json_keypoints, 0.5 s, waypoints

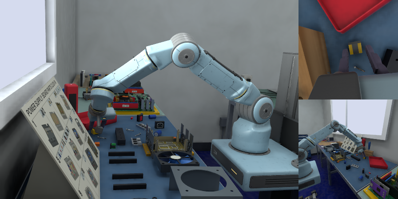R 705 -99 36, 20 -49 -85, -93 -37 0, 39. Base. Camera 693 1067 411, -18 -96 -21, -98 17 6
{"arm": {"points": [681.5, -40.4, 138.3, 732.3, -88.1, 36.3, 677.5, -109.7, 36.1]}, "base": [0.0, 0.0, 0.000]}

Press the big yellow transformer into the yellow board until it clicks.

{"arm": {"points": [677.8, -41.1, 118.7, 729.6, -88.0, 16.7, 674.6, -110.5, 16.4]}, "base": [0.0, 0.2, 0.000]}
